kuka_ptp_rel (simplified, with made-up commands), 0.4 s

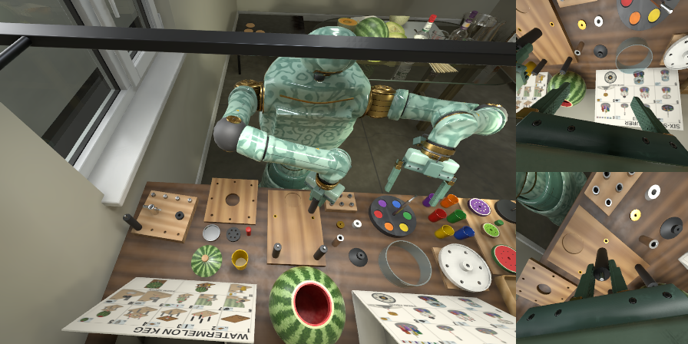R joints 122 9 -103 100 -99 94 -84, 434 16 172, 0 -1 -100, 61 79 -1, 25. L joints 123 66 -80 126 127 -104 74, 473 249 308, 48 -16 -86, 34 94 1, 110. Torso joints 249. Base. Camera 810 -176 877, -56 -2 -83, -5 100 1

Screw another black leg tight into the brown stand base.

R: PTP_REL {A1 0.03, A2 -2.75, A3 0.31, A4 -2.42, A5 0.71, A6 0.00, A7 -6.34}
R: GRIP(13.7)
